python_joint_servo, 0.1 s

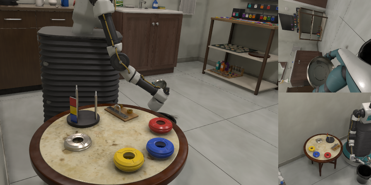R joints 27 12 46 112 -75 0, 463 -79 487, -10 95 31, 87 23 -44, 91, tips 15 -5 124, 23 102 125, 6 100 126, -10 43 56, -22 42 51. Torso joints 138. Base. Camera 8 -1468 1030, 21 90 -38, 98 -20 6
arm.servo_j([0.474, 0.207, 0.801, 1.948, -1.312, 0.001])
arm.gripper.move(0.091)
arm.move_thumb(0.015, -0.005, 0.124)
arm.move_index(0.023, 0.102, 0.125)
arm.move_middle(0.006, 0.100, 0.126)
arm.move_ring(-0.010, 0.043, 0.056)
arm.move_little(-0.022, 0.042, 0.051)
torso.move(0.138)
base.move(0.000, 0.000, 0.000)

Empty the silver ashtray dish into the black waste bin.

arm.servo_j([0.476, 0.197, 0.691, 2.112, -1.319, 0.083])
arm.gripper.move(0.076)
arm.move_thumb(0.016, 0.019, 0.126)
arm.move_index(0.022, 0.088, 0.128)
arm.move_middle(0.006, 0.091, 0.126)
arm.move_little(-0.021, 0.041, 0.052)
